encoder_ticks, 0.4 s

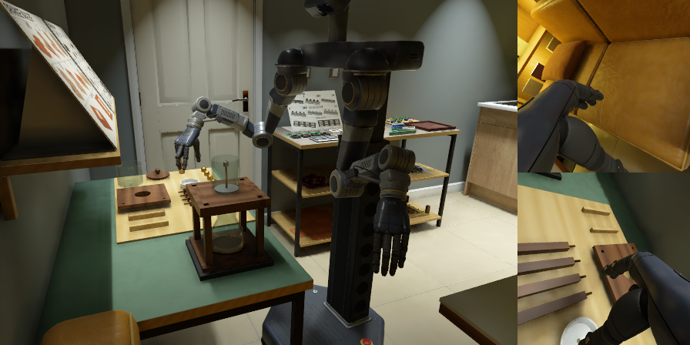R joints 73 38 -57 96 61 -87 -41, 462 -320 125, 0 0 -100, 78 63 1, 96, tips 15 -9 124, 24 100 126, 7 103 125, -10 40 66, -21 39 60. L joints 84 -6 -8 123 17 -84 -27, 223 481 87, 0 0 -100, -70 -72 0, 96, tips 15 12 123, 21 -106 124, 4 -106 125, -13 -107 122, -28 -104 102. Torso joints 615. Base. Camera 810 1046 547, -41 -86 -32, -90 43 0
2881,2483,1399,3138,2737,1062,1585,96,15,-9,124,24,100,126,7,103,125,-10,40,66,-21,39,60,3000,1977,1961,3449,2242,1091,1738,96,15,12,123,21,-106,124,4,-106,125,-13,-107,122,-28,-104,102,615,0,0,2048

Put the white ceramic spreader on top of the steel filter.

2929,2455,1402,3028,2729,1110,1457,96,15,-10,124,24,103,125,6,104,126,-10,40,66,-21,39,59,3000,1977,1961,3449,2241,1091,1738,96,15,12,123,21,-106,124,4,-106,125,-13,-107,122,-28,-104,102,615,0,0,2048
